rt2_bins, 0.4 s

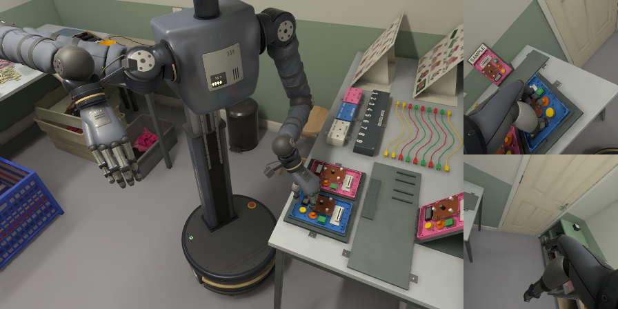R 330 -370 1266, 0 0 -100, 100 0 0, 96, tips 15 -12 123, 21 106 124, 4 106 125, -13 107 122, -28 104 102. L 407 107 858, 0 0 -100, -95 -30 0, 16, tips 15 -25 125, 15 -68 125, 7 -43 72, -10 -41 63, -22 -40 57. Base. Camera 900 -399 1740, -65 33 -68, 51 86 -7

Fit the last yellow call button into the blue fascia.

0 128 128 128 128 128 128 0 128 128 128 128 128 128 128 128 128 128 128 128 128 128 128 128 128 131 128 128 128 216 128 128 128 128 128 128 127 128 130 128 128 129 128 129 129 128 128 128
